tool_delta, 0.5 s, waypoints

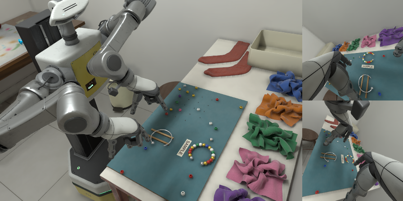R -130 576 465, 0 100 0, 92 0 39, 74, tips 9 -10 133, 17 112 134, 7 47 80, -11 44 72. L -70 586 631, -2 100 1, -99 -2 -14, 73, tips 9 10 133, 17 -111 135, 7 -47 80, -11 -43 72. Camera 786, -7 65 76, 99 11 0

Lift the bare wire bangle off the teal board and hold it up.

R500500500500500500501t500500500m500500500r500500500 L504505504502501497501t500500500i500498500m500500500r500500500
